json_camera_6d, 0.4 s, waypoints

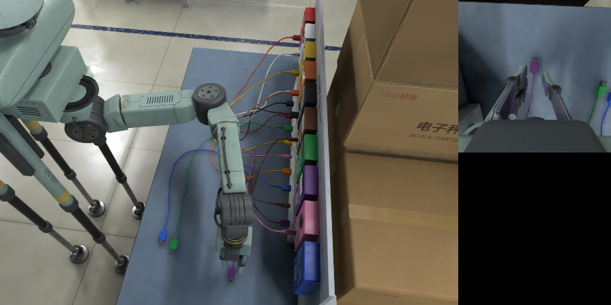R 9 296 899, -2 70 71, -99 -9 6, 28. Base. Camera 975, 0 -57 -82
{"arm": {"position": [0.009, 0.296, 0.899], "rotation": [-0.103, 0.709, -0.697, -0.994, -0.090, 0.056], "gripper": 0.028}, "base": [0.000, 0.000, 0.000]}

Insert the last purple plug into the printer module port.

{"arm": {"position": [0.011, 0.321, 0.937], "rotation": [-0.180, 0.700, -0.691, -0.983, -0.154, 0.100], "gripper": 0.028}, "base": [0.000, 0.000, 0.000]}
